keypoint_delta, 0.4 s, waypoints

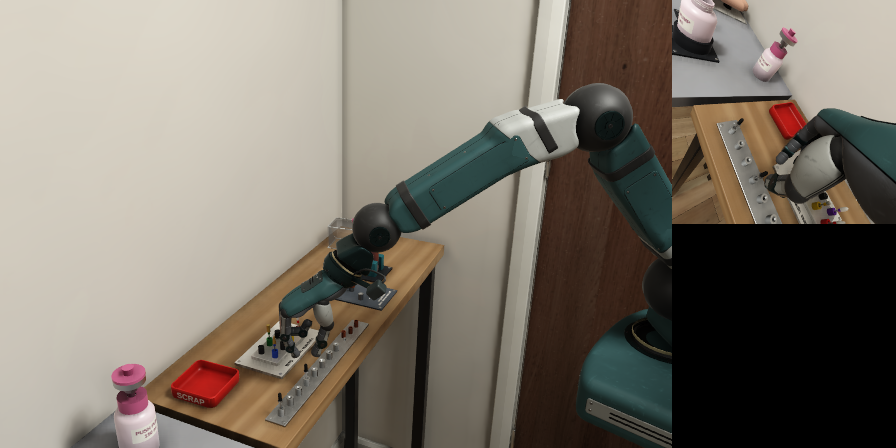R -52 590 882, 0 100 0, -100 0 -5, 8, tips 15 30 124, 16 63 125, 6 43 74. Camera 661, 0 39 92, 100 0 0

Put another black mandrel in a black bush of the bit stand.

R500528498505500500496500500t500500500i500500500m500500500
